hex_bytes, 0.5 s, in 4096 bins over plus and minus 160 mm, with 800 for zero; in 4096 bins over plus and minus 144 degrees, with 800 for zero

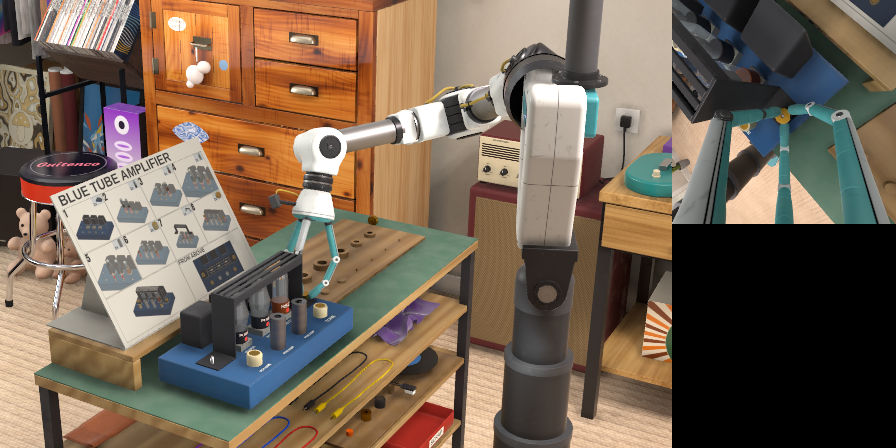R -61 917 1959, -14 91 -39, 29 41 86, 17, tips 0 -12 198, 13 6 199, -15 10 199. Base. Camera 992, 0 37 93, 100 -1 0

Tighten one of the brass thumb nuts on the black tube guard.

7F48017FD80B8B69D8FE480083E7E77947D37CD84F7BE7D3800800800
